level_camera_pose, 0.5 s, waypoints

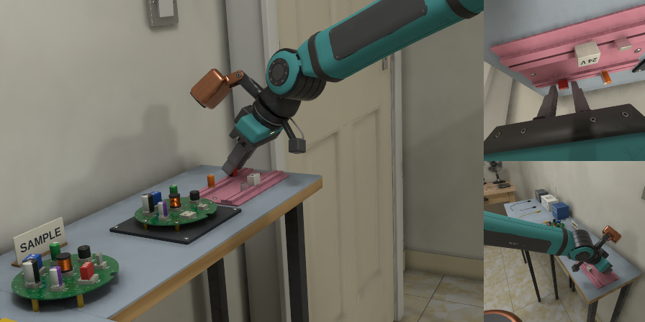R -38 310 1169, -55 77 33, -52 0 -86, 27. Camera 342, -2 25 97, 100 7 0
R490578542445577533448500414027

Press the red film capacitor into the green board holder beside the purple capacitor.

R490578542445577533448500414000
